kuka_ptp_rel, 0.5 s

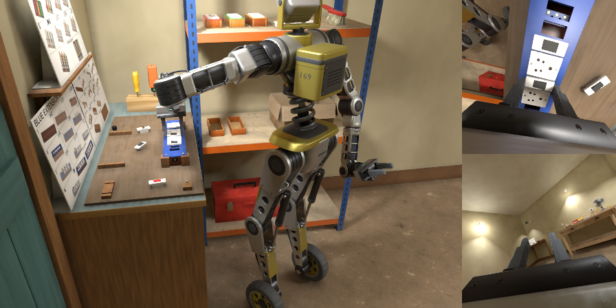R joints -21 21 -79 38 96 -102 28, -294 -202 779, -84 22 49, 12 97 -22, 40. L joints 48 77 -64 115 -103 79 2, 353 347 909, 0 -3 -100, 57 82 -2, 54. Torso joints 466. Base. Camera -746 1095 1504, 63 -62 -47, -70 -71 -1

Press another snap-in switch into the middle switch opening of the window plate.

R: PTP_REL {A1 0.06, A2 -0.40, A3 -0.09, A4 -0.95, A5 -0.16, A6 0.11, A7 -0.68}
L: PTP_REL {A1 1.33, A2 1.04, A3 1.29, A4 1.78, A5 1.52, A6 2.16, A7 0.41}
L: GRIP(43.7)
